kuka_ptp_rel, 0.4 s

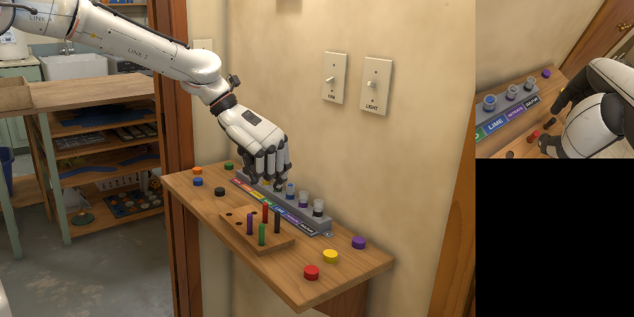R joints 5 26 89 -57 56 77, 740 -160 135, 14 5 -99, 35 -94 0, 21, tips 21 36 176, 21 97 178, 9 60 102, -14 58 93, -30 55 83. Torso joints 483. Camera 161 -786 528, 58 73 -37, 78 -62 -1

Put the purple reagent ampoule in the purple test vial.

PTP_REL {A1 2.44, A2 -6.91, A3 13.56, A4 -1.48, A5 -9.38, A6 4.76}
GRIP(21.1)
SET_middle({middle_x -0.8, middle_y 1.8, middle_z 2.6})
